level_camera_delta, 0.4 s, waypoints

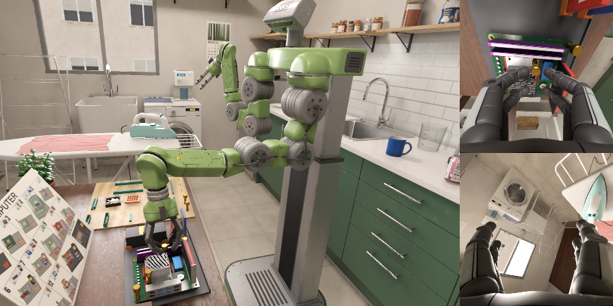R -125 143 1651, -45 62 65, -54 39 -75, 126, tips 18 -74 147, 18 74 147, -18 74 147, -18 -74 147. L -167 536 666, 12 98 -12, 91 -6 42, 21, tips 19 19 147, 18 -19 146, -18 -19 147, -18 19 147. Base. Camera 1381, 1 34 94, 100 -4 0

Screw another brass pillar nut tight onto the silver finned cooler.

R500500500t500500500m500500500r500500500 L509502509500404500501t500500500i500500500m500500500r500500500 B500500500
